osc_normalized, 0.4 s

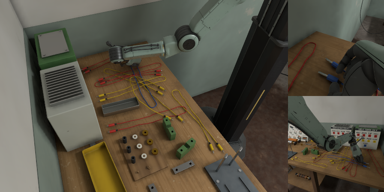R 593 -189 20, 18 -45 -87, -92 -38 0, 13, tips 22 34 129, 23 79 131, 8 52 90, -14 48 80. Base. Camera 647 813 827, -10 -66 -74, -99 15 -1

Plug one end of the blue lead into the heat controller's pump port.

[-0.008, -0.038, -0.033, -0.001, -0.006, -0.051, 0.78, 0.000, 0.000, 0.000, 0.000, 0.000, 0.000, 0.000, 0.000, 0.000, 0.000, 0.000, 0.000, 0.000, 0.000, 0.000]
